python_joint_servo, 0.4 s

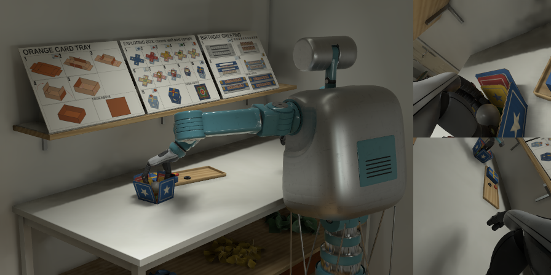R joints 44 37 -21 137 -117 100 172, 416 -165 124, 14 -12 -98, 43 90 -5, 96, tips 15 -27 114, 21 121 115, 4 121 115. L joints 113 83 -122 121 40 -88 115, 436 502 53, 4 10 -99, -36 -93 -11, 37, tips 14 -21 124, 21 -74 125, 3 -71 126. Torso joints 231. Base. Camera -1413 1514 740, 81 -54 -24, -55 -83 1
right.servo_j([0.763, 0.645, -0.375, 2.385, -2.046, 1.752, 3.006])
right.gripper.move(0.096)
right.move_thumb(0.015, -0.027, 0.114)
right.move_index(0.021, 0.121, 0.115)
right.move_middle(0.004, 0.121, 0.115)
left.servo_j([1.967, 1.440, -2.121, 2.106, 0.700, -1.545, 2.007])
left.gripper.move(0.037)
left.move_thumb(0.014, -0.021, 0.124)
left.move_index(0.021, -0.074, 0.125)
left.move_middle(0.003, -0.071, 0.126)
torso.move(0.231)
base.move(0.000, 0.000, 0.000)

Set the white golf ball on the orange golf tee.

right.move_thumb(0.014, -0.028, 0.114)
right.move_middle(0.004, 0.122, 0.116)
left.servo_j([1.967, 1.437, -2.121, 2.104, 0.702, -1.544, 2.007])
left.gripper.move(0.044)
left.move_thumb(0.014, -0.017, 0.124)
left.move_index(0.021, -0.078, 0.125)
left.move_middle(0.003, -0.075, 0.126)
